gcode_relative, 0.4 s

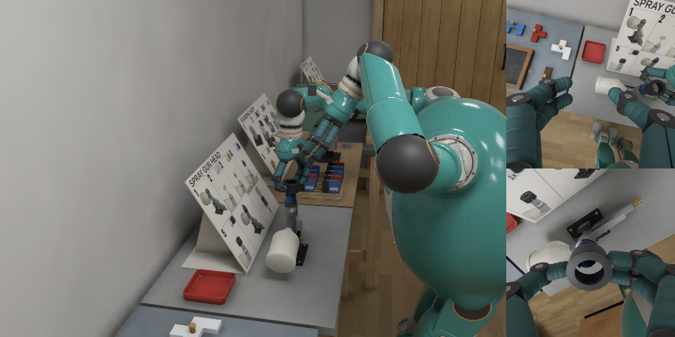R 394 133 208, 1 0 -100, -39 -92 0, 39, tips 0 -31 130, 12 25 130, -12 26 130. L 299 313 386, 55 15 -82, 27 -96 1, 43, tips 0 31 145, 12 -30 147, -12 -30 147. Base. Camera 51 1270 739, 34 -86 -37, -94 -35 -5

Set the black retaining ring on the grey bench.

T1 G91 G1 X-17.8 Y-50.2 Z-2.2 A0.2 B-0.2 C-22.0 S24.1
T2 G91 G1 X0.0 Y0.0 Z0.0 A0.0 B0.0 C0.0 S43.7
